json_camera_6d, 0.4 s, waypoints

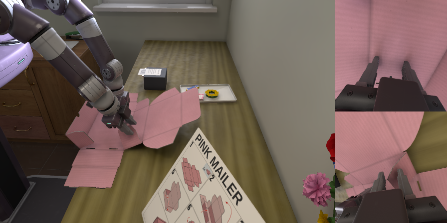R -133 55 845, 37 54 76, -20 84 -51, 30. L -201 32 992, 1 82 57, -100 -3 5, 55. Base. Camera 1383, -1 -82 -57
{"right": {"position": [-0.133, 0.055, 0.845], "rotation": [0.909, -0.034, -0.415, -0.199, 0.839, -0.506], "gripper": 0.030}, "left": {"position": [-0.201, 0.032, 0.992], "rotation": [-0.060, 0.566, -0.822, -0.998, -0.027, 0.055], "gripper": 0.055}, "base": [0.000, 0.000, 0.000]}

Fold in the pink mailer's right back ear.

{"right": {"position": [-0.117, 0.072, 0.890], "rotation": [0.957, -0.172, -0.233, -0.029, 0.742, -0.670], "gripper": 0.030}, "left": {"position": [-0.202, 0.043, 1.001], "rotation": [-0.062, 0.564, -0.824, -0.998, -0.026, 0.058], "gripper": 0.055}, "base": [0.000, 0.000, 0.000]}
